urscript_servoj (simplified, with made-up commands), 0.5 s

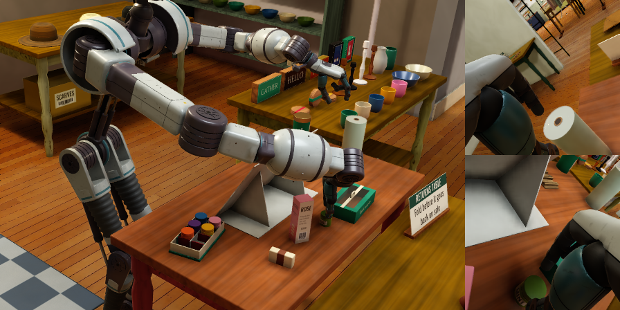R joints 98 22 -95 55 127 -71 -88, 808 -42 66, -1 3 -100, -35 94 3, 29, tips 21 24 153, 22 92 155, 8 55 93. L joints 43 73 -22 121 33 -67 50, 690 471 253, 30 17 -94, -93 -16 -32, 29, tips 21 -24 153, 22 -92 155, 9 -54 93. Torso joints 509. Base. Camera 1095 -1683 1039, -32 84 -44, 92 39 6
right: servoj([1.7122, 0.3861, -1.6644, 0.9628, 2.2184, -1.2425, -1.5381])
right: rq_move(192)
right: set_thumb([0.021, 0.024, 0.153])
right: set_index([0.022, 0.092, 0.155])
right: set_middle([0.008, 0.055, 0.093])
left: servoj([0.7479, 1.2734, -0.3753, 2.1069, 0.5679, -1.1625, 0.8764])
left: rq_move(194)
left: set_thumb([0.021, -0.024, 0.153])
left: set_index([0.022, -0.092, 0.155])
left: set_middle([0.009, -0.054, 0.093])
set_torso([0.509])
set_base([0.000, 0.000, 0.0000])

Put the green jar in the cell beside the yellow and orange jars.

right: servoj([1.6881, 0.3785, -1.6569, 0.9436, 2.2066, -1.2310, -1.5486])
right: rq_move(200)
right: set_thumb([0.021, 0.026, 0.153])
right: set_index([0.022, 0.089, 0.155])
left: rq_move(193)
left: set_index([0.021, -0.092, 0.155])
left: set_middle([0.008, -0.055, 0.093])
set_base([0.000, 0.000, -0.0002])
